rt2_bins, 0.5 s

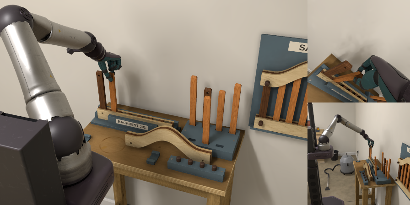R 660 155 1028, 2 -20 -98, 100 -3 3, 1, tips 16 35 124, 17 57 126, 7 45 63, -10 43 56, -22 42 51. Base. Camera -539 -475 1761, 79 29 -54, 34 -94 -2

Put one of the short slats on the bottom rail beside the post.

0 126 115 164 131 129 128 202 127 110 130 126 147 129 128 126 131 128 125 131 128 126 130 128 128 128
